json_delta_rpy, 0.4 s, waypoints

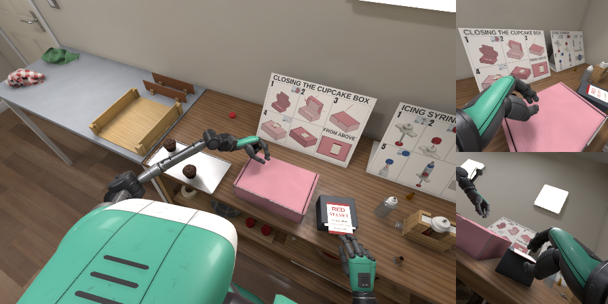R 397 -306 89, 77 44 -47, 45 15 88, 30, tips 15 24 124, 23 69 125, 6 69 125, -10 40 66, -21 39 60. L 557 33 146, -8 -68 -73, -96 25 -13, 6, tips 15 -38 124, 24 -56 126, 6 -61 125, -10 -40 67, -22 -39 60. Base. Camera 32 -150 913, 51 33 -79, 47 -88 -7

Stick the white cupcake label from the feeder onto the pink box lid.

{"right": {"position": {"x": 30.0, "y": 7.2, "z": -8.3}, "grip": 0.21, "thumb": {"thumb_x": 1.2, "thumb_y": 9.5, "thumb_z": -2.1}, "index": {"index_x": 0.0, "index_y": -6.1, "index_z": -1.1}, "middle": {"middle_x": 0.0, "middle_y": -6.1, "middle_z": -2.1}, "ring": {"ring_x": 0.0, "ring_y": 0.0, "ring_z": -2.3}, "little": {"little_x": 0.0, "little_y": 0.0, "little_z": -1.1}}, "left": {"position": {"x": 0.3, "y": -0.1, "z": -0.4}, "grip": 0.04, "thumb": {"thumb_x": 0.0, "thumb_y": 1.0, "thumb_z": 0.0}, "index": {"index_x": -1.0, "index_y": 0.0, "index_z": 0.0}, "middle": {"middle_x": 0.0, "middle_y": 4.5, "middle_z": 0.0}, "ring": {"ring_x": 0.0, "ring_y": -0.8, "ring_z": -0.5}, "little": {"little_x": 0.3, "little_y": -0.1, "little_z": 0.3}}}
